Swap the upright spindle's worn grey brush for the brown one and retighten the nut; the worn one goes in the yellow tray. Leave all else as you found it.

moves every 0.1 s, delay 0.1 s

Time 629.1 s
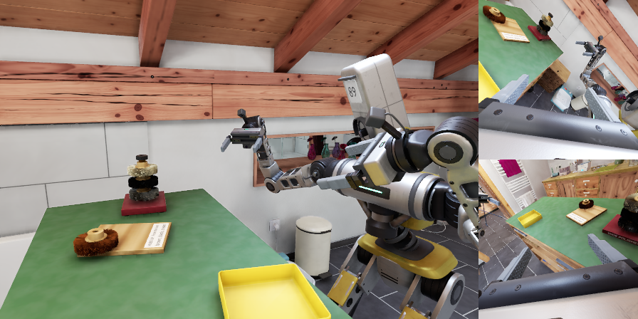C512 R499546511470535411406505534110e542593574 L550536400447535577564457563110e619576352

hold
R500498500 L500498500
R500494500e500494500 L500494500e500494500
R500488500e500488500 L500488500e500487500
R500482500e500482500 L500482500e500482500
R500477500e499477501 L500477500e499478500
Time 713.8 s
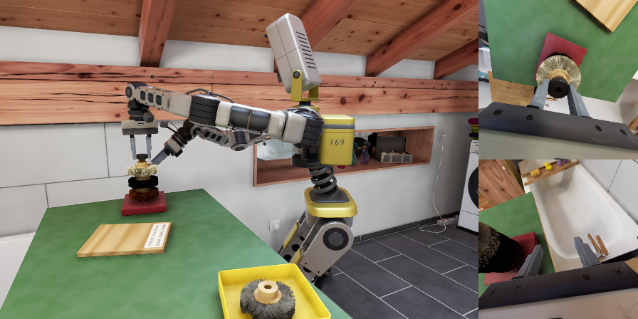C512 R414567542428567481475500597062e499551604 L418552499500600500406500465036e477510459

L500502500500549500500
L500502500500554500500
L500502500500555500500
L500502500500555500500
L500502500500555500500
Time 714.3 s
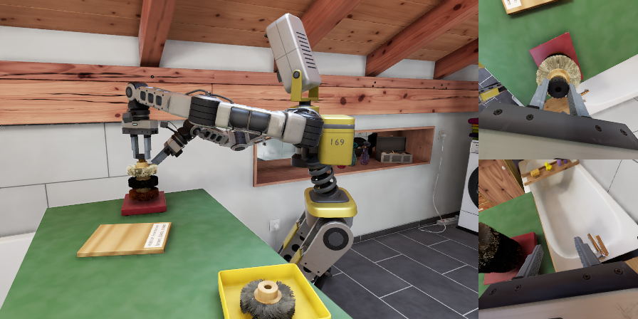C512 R414567542428567481475500597062e499551604 L418552499500600500410500543036e477510459

L500502500500555500500
L500502500500555500500
L500502500500555500500
L500502500500555500500
L500502500500555500500
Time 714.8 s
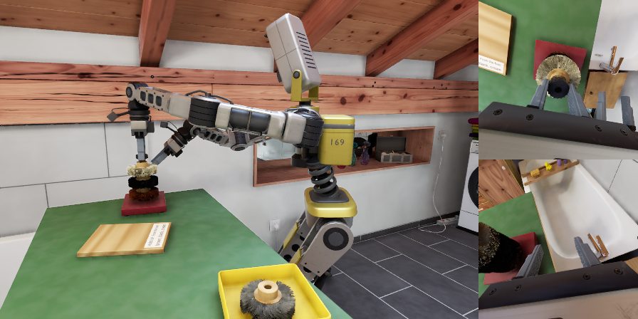C512 R414567542428567481475500597062e499551604 L418552499500600500496500600036e477511459

L500502500500555500500
L500502500500555500500
L500502500500555500500
L500502500500555500500
L500502500500555500500
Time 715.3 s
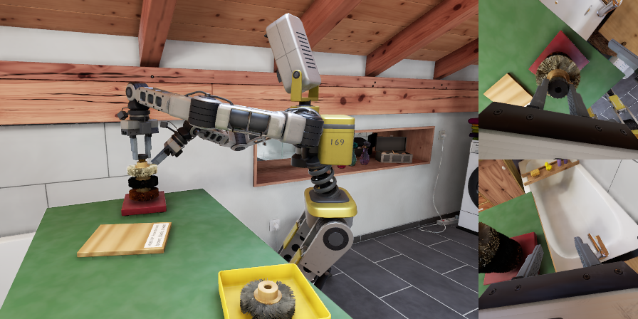C512 R414567542428567481475500597062e499551604 L418552499500600500576500566036e477511459

L500502500500555500500
L500502500500555500500
L500502500500555500500
L499502500500555500500
L499502500500555500500
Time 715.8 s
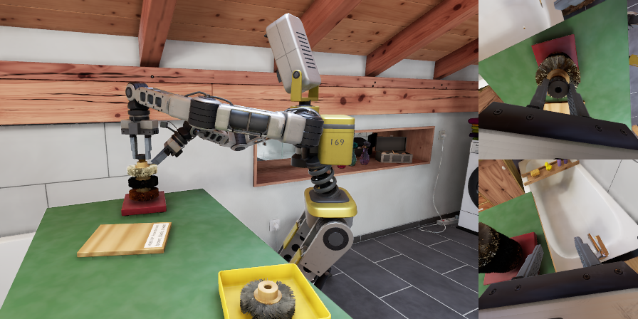C512 R414567542428567481475500597062e499551604 L418552499500600500593500463036e477512459

L499502500500555500500
L499502500500555500500
L499502500500555500500
L499502500500555500500
L499502500500554500500
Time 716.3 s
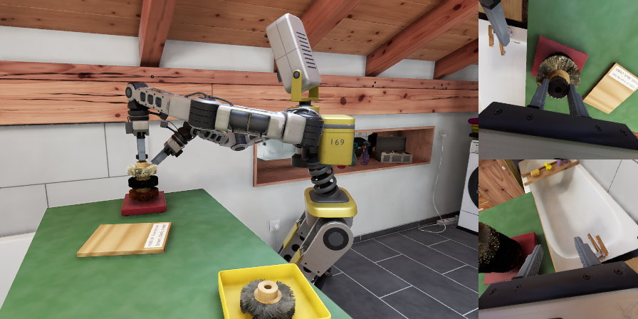C512 R414567542428567481475500597062e499551604 L418552499500600500520500402036e476512460

L499502500500544500500
L499502500500532500500
L499502500500518500500
hold
hold
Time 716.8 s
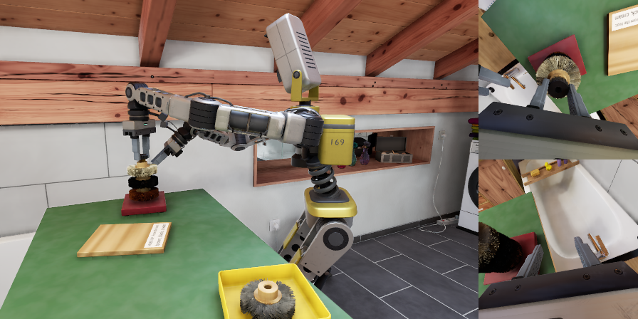C512 R414567542428567481475500597062e499551604 L418552499500600500462500408036e476512460

R502503495500499500494 L500502500500489500512
R505506488500498500500 L500502500500476500500
R511511478500496500494 L500502500500461500500
R516515470500493500500 L500500500500449500500
R518520464500492500494 L500499500500444500500e501496499
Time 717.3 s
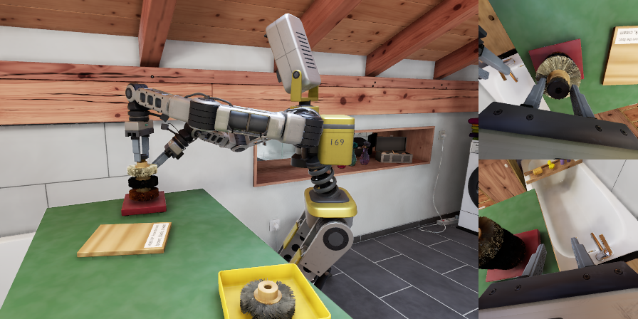C512 R416569537429567479472500596049e499553602 L418553499500600500493500400048e476512460

R517523462500492500500 L500500500500444500500
R514526467500494500494 L500500500500444500500
R508526476500496500500 L500500500500443500500
R503522487500498500494 L500499500500443500500
R501517495 L500500500500443500500
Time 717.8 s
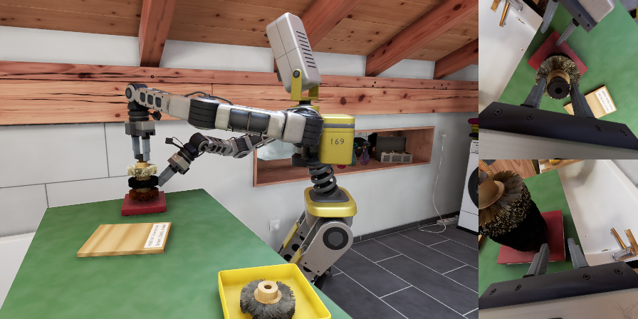C512 R424583519432567470460500592031e501560594 L418553499500600500588500452048e477511460

R500513498500500500494 L500500500500443500500
R500510499 L500500500500443500500
R500507500500500499494 L500500500500443500500
L500500500500443500500
R500507502500500499494 L499500500500444500500
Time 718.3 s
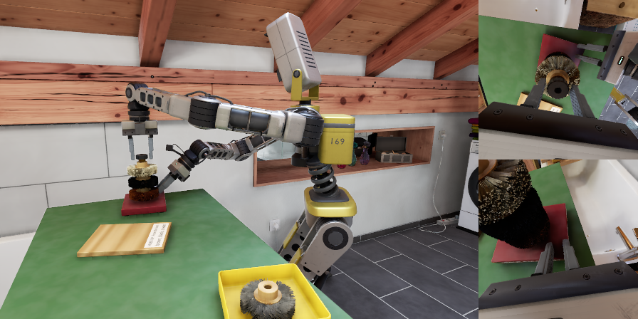C512 R424586518431566470460500591019e502561594 L418553499500600500586500551048e477511459

L499500500500444500500
R500507502501500498495 L499500500500443500500
L499500500500443500500
R500507501501500498497 L499501500500443500500
L500501500500443500500
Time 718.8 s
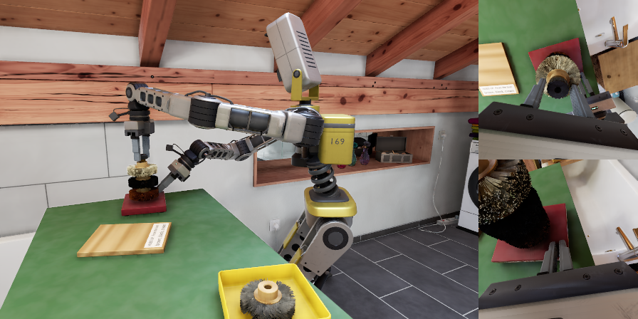C512 R424586518431566469459500591000e502561594 L418552499500600500500500600048e477511459

L500500500500444500500
L499500500500444500500
L499500500500443499500
L499500500500443499500
L499500500500443500500
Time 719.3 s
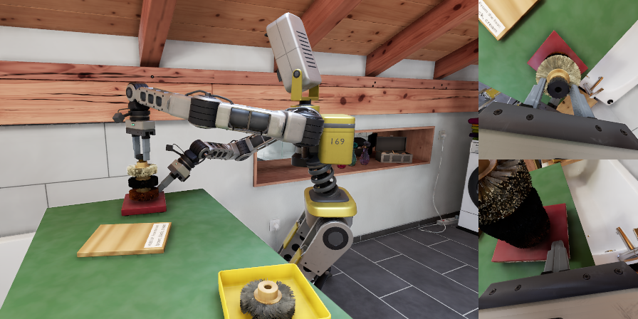C512 R424586518431566469459500591000e502561594 L418552499500600500414500551048e477511459

L500501500500443500500
L500501500500443500500e501495499
L499500500500446500500
L499500500500455500500
L499501500500469499494
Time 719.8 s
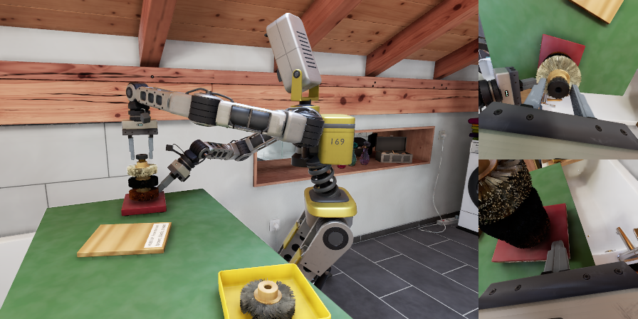C512 R424586518431566469459500591000e502561594 L418552499500600500408500462048e477509459

L499501500500494499500
L500500500500518500494
L500500500500538500500
L500500500500550500494
L500500500500556500500
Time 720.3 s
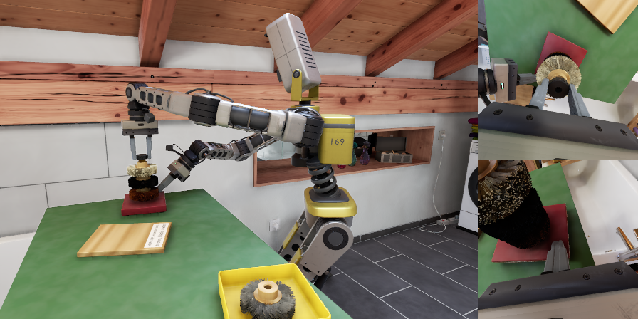C512 R424586518431566469459500591000e502561594 L418552499500600500404500473037e477509459

L500500500500557500494
L500500500500557500500
L500500500500557500500
L499500500500557500500
L499500500500557500500
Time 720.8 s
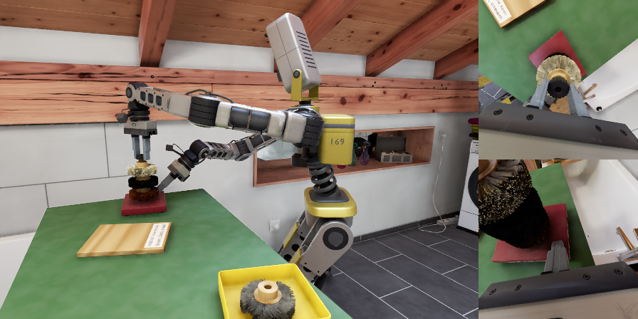C512 R424586518431566469459500591000e502561594 L418552499500600500421500561037e477510459

L499500500500556500500
L499500500500556500500
L499500500500557500500
L499500500500557500500
L499500500500557500500
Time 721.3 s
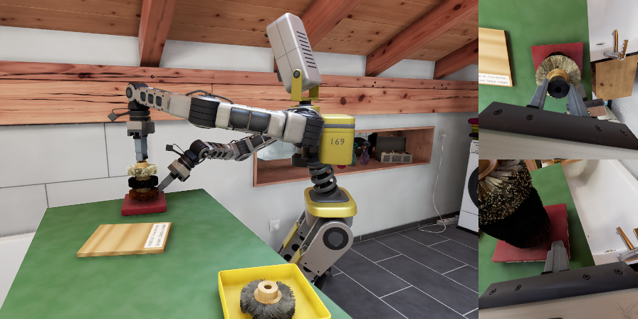C512 R424586518431566469459500591000e502561594 L418552499500600500512500599037e477511459

L499500500500557500500
L499500500500557500500
L499500500500557500500
L499500500500557500500
L500500500500557500500
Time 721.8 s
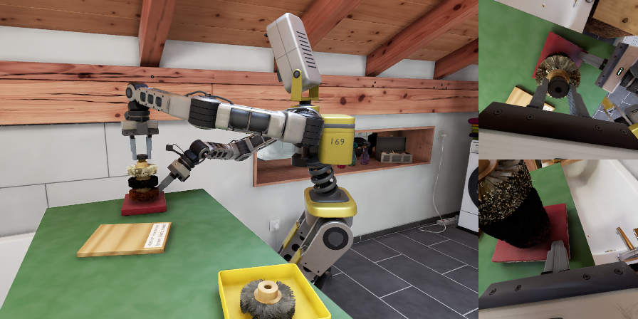C512 R424586518431566469459500591000e502561594 L418553499500600500595500530037e477511459

L500500500500556500500
L500500500500556500500
L500500500500557500500
L500500500500557500500
L500500500500557500500
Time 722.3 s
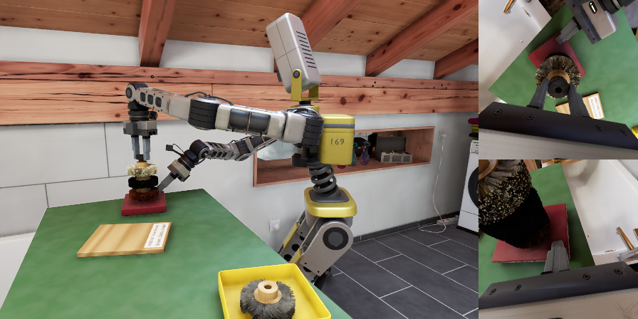C512 R424586518431566469459500591000e502561594 L418553499500600500581500441037e477512459

L500500500500557500500
L500500500500557500500
L500500500500555500500
L500500500500545500500
L500500500500533500500
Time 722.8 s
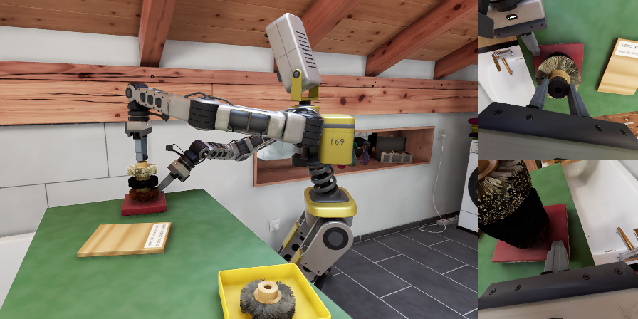C512 R424586518431566469459500591000e502561594 L418553499500600500483500401037e476512459

L500500500500518500500
hold
L500500500500501500500
hold
L500500500500498500511
